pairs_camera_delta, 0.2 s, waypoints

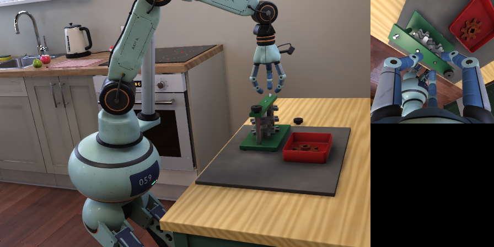R 285 -121 1474, 12 94 31, -26 33 -91, 44, tips 0 -30 147, 26 14 146, -26 16 147. Base. Camera 587, -12 -94 -31

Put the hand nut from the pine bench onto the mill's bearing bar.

position x=+28 y=-13 z=+34 rotation rx=-3.1 ry=-25.4 rz=-8.4 grip=-1 thumb thumb_x=+0 thumb_y=+0 thumb_z=+0 index index_x=-1 index_y=+1 index_z=+0 middle middle_x=+0 middle_y=+0 middle_z=+0
